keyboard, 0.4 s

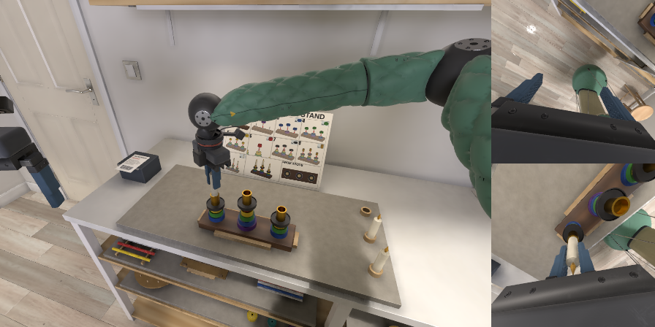R -90 406 517, 0 100 0, 65 0 -76, 19. L -374 260 283, 0 100 0, 100 0 4, 110. Camera 586, 0 55 83, 100 0 0

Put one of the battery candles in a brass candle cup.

R> f9 x19
